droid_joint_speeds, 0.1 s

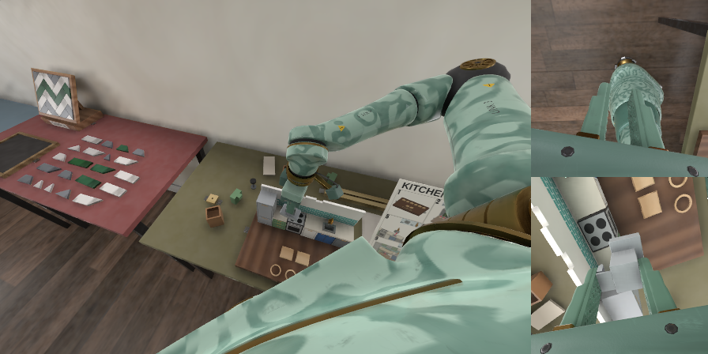R joints 98 57 -115 137 -128 88 18, 300 -223 232, 0 1 -100, -60 80 0, 39. L joints -2 74 13 125 133 -136 112, 307 425 304, -1 0 -100, 50 -86 -1, 20. Torso joints 476. Base. Head -26 50. Camera 97 -34 669, 57 -28 -77, -44 -90 0

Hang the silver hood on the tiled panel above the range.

[0.06, 0.31, -0.14, -0.23, 0.07, -0.10, -0.85, 0.72, 0.01, 0.00, -0.01, 0.00, 0.00, 0.00, 0.00, 0.82, 0.000, 0.000, 0.000, 0.00, 0.00, 0.00]
